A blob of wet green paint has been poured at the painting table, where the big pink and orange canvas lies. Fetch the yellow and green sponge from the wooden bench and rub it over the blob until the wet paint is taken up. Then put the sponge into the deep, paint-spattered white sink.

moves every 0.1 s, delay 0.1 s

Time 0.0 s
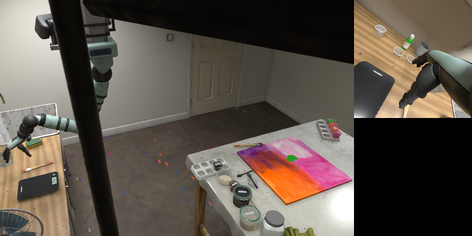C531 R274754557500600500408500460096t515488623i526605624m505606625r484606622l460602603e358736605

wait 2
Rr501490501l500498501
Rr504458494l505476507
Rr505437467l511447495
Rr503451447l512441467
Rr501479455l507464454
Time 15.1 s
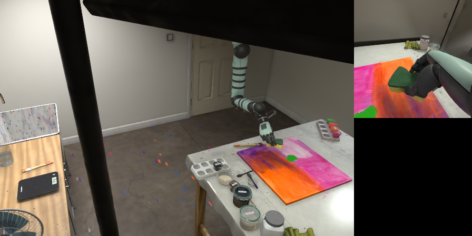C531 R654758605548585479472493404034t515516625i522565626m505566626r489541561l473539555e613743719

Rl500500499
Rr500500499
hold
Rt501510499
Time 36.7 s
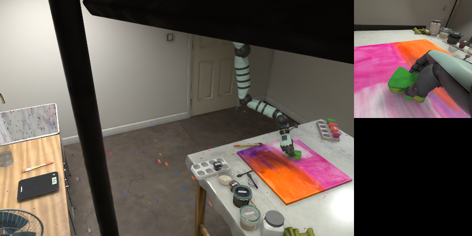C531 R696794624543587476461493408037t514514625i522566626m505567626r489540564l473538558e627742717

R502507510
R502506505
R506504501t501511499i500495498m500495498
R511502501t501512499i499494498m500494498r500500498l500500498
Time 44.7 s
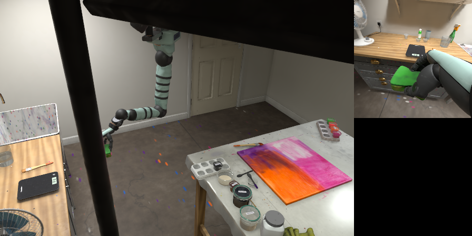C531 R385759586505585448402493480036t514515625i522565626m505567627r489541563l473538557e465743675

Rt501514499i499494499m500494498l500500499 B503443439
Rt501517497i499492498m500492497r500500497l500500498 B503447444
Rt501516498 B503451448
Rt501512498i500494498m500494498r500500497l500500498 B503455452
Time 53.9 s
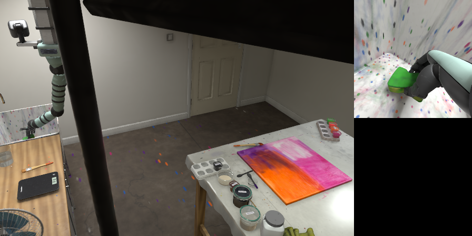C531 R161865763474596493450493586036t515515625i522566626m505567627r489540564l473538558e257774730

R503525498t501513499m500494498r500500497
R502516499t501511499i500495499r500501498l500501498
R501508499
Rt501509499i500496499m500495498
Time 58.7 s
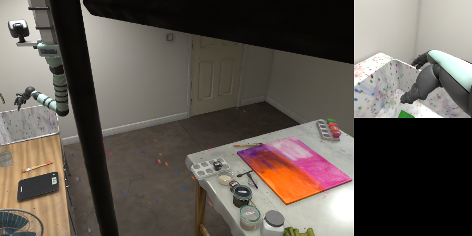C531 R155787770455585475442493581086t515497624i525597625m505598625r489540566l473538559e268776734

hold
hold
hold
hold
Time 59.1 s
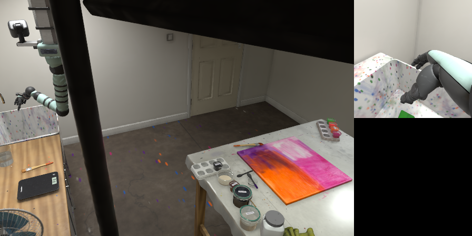C531 R155787770455585475442493581086t515497624i525597625m505598625r489540566l473538559e268776734

done
